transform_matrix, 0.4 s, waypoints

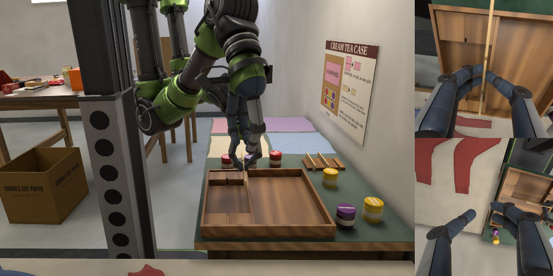R 318 -471 295, 0 0 -100, -31 95 0, 25, tips 0 -22 146, 12 21 147, -12 21 147. L 334 -180 101, -7 0 -100, 100 -1 -7, 0, tips 0 9 145, 12 -7 146, -12 -8 146. Base. Camera 279 -957 487, -6 93 -35, 100 5 -5
right matrix: -0.952 -0.306 0.003 0.318 -0.306 0.952 0.003 -0.471 -0.003 0.002 -1.000 0.295; gripper: 0.025; thumb: 0.000 -0.022 0.146; index: 0.012 0.021 0.147; middle: -0.012 0.021 0.147
left matrix: 0.007 0.997 -0.072 0.334 1.000 -0.007 0.002 -0.180 0.001 -0.072 -0.997 0.101; gripper: 0.000; thumb: 0.000 0.009 0.145; index: 0.012 -0.007 0.146; middle: -0.012 -0.008 0.146
base: 0.000 0.000 0.000

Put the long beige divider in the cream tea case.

right matrix: -0.952 -0.306 0.003 0.318 -0.306 0.952 0.002 -0.471 -0.003 0.001 -1.000 0.295; gripper: 0.026; thumb: 0.000 -0.023 0.146
left matrix: 0.008 0.997 -0.075 0.294 1.000 -0.008 -0.005 -0.219 -0.005 -0.075 -0.997 0.082; thumb: 0.000 0.000 0.141; index: 0.012 0.001 0.142; middle: -0.012 0.001 0.142
